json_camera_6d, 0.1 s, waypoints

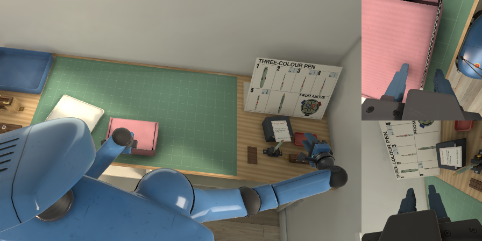R 511 75 1222, -7 -52 85, -3 85 52, 26. L -238 122 1401, -4 26 97, -10 96 -26, 49. Base. Camera 1381, 6 -47 -88
{"right": {"position": [0.511, 0.075, 1.222], "rotation": [0.997, -0.014, 0.076, -0.028, 0.853, 0.522], "gripper": 0.026}, "left": {"position": [-0.238, 0.122, 1.401], "rotation": [0.994, 0.109, 0.009, -0.103, 0.961, -0.258], "gripper": 0.049}, "base": [0.000, 0.000, 0.000]}

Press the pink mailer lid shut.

{"right": {"position": [0.511, 0.075, 1.224], "rotation": [0.997, -0.028, 0.074, -0.015, 0.855, 0.518], "gripper": 0.026}, "left": {"position": [-0.238, 0.119, 1.395], "rotation": [0.994, 0.109, 0.009, -0.103, 0.960, -0.261], "gripper": 0.048}, "base": [0.000, 0.000, 0.000]}
